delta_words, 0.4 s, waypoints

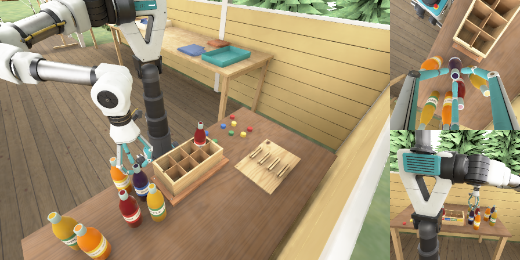R -201 515 399, 0 100 0, 67 0 -74, 37, tips 0 -25 199, 21 13 200, -22 13 199. Base. Camera 721, 1 66 76, 100 -2 0

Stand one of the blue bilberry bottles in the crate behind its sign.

R right 1 down 19 tipaway 0t500500500i500500500m500500500 B500500500
